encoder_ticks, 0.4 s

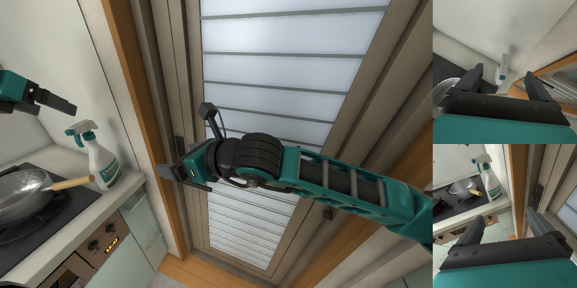R joints 72 7 -78 111 -135 48 34, 358 221 245, 23 87 -44, 96 -26 0, 91. L joints 85 121 -61 117 -91 68 19, 322 570 334, 66 25 -71, 34 -94 0, 90. Torso joints 234. Camera 123 32 478, 78 30 -55, 36 -93 0
2872,2128,1163,3312,517,2595,2436,91,3017,3422,1350,3376,1014,2821,2269,90,234

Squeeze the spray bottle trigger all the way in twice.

done
